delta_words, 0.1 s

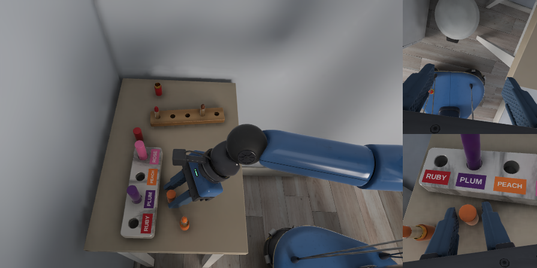R -37 578 180, -63 75 -20, -30 0 95, 34. L 88 482 -70, -8 99 7, -8 -7 99, 94. Camera 612, 4 86 51, 100 -5 0

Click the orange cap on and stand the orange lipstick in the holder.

R right 0 close 34 L right 0
